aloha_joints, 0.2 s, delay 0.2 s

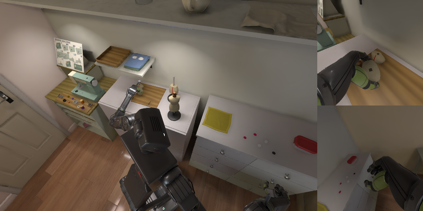R joints 5 48 49 130 53 -94 78, 402 -459 339, 70 42 -58, 51 -86 -1, 27, tips 15 26 124, 21 68 126, 4 68 125, -12 68 121, -28 71 110. L joints -24 42 48 99 21 -66 84, 311 703 80, 55 7 -84, 13 -99 1, 74, tips 15 -3 125, 24 -92 125, 6 -93 125, -10 -42 56, -22 -41 51. Torso joints 473. Base. Camera -50 -282 1147, 30 53 -80, 82 -57 -7
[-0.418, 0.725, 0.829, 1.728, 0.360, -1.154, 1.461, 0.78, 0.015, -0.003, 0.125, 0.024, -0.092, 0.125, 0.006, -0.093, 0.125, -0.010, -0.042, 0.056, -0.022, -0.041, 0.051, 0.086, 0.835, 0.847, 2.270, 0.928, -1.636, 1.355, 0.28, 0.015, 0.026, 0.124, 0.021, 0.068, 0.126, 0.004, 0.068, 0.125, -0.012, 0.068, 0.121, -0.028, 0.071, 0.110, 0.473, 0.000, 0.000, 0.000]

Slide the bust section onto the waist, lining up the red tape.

[-0.537, 0.766, 0.886, 1.661, 0.685, -0.958, 1.128, 0.62, 0.015, -0.024, 0.125, 0.023, -0.082, 0.126, 0.006, -0.082, 0.124, -0.010, -0.042, 0.057, -0.021, -0.040, 0.052, 0.086, 0.834, 0.847, 2.270, 0.928, -1.635, 1.355, 0.28, 0.015, 0.026, 0.124, 0.021, 0.069, 0.126, 0.004, 0.068, 0.125, -0.012, 0.068, 0.121, -0.028, 0.071, 0.110, 0.473, 0.000, 0.000, 0.000]
